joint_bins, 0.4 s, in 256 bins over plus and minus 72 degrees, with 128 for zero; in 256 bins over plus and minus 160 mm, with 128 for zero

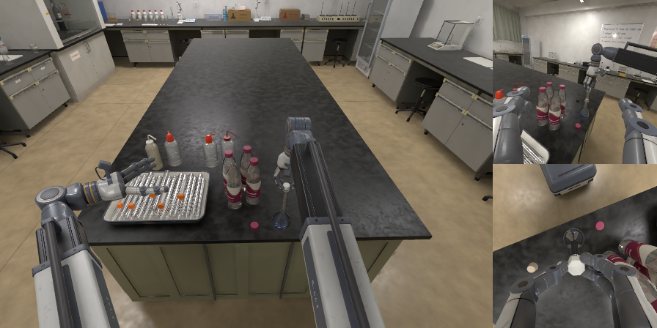R joints 0 99 202 1 -98 -72, 668 -165 246, 1 2 -100, 31 95 3, 16, tips 0 -17 145, 12 16 146, -12 17 146. L joints 36 92 80 86 -98 6, 571 251 391, 48 -88 -7, -87 -48 7, 126, tips 0 75 145, 12 -74 147, -12 -74 147. Torso joints 661. Camera 47 -1 862, 77 -2 -64, -2 -100 0

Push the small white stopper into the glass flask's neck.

128 126 127 128 130 128 2 128 128 128 128 128 128 128 128 128 128 128 128 128 128 128 255 128 128 128 128 128 128 128 128 128 128
